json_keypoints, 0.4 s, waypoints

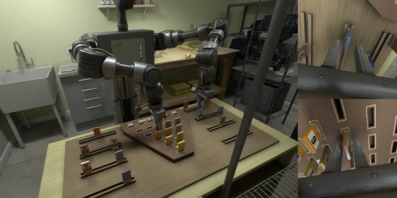R 518 -9 75, 1 13 -99, -100 5 0, 22. L 509 276 101, -1 0 -100, -100 4 1, 29. Base. Camera 1085 -324 571, -80 37 -46, 44 90 -4
{"right": {"points": [516.5, -24.3, 194.0, 538.5, -9.6, 75.1, 496.7, -7.6, 74.9]}, "left": {"points": [509.3, 275.8, 221.5, 484.0, 276.6, 101.6, 533.4, 274.8, 101.3]}, "base": [0.0, 0.0, 0.000]}

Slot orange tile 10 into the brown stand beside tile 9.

{"right": {"points": [512.6, -32.9, 228.1, 534.4, -17.7, 109.2, 492.6, -15.7, 109.2]}, "left": {"points": [509.2, 275.8, 221.5, 483.8, 276.6, 101.7, 533.2, 274.8, 101.4]}}
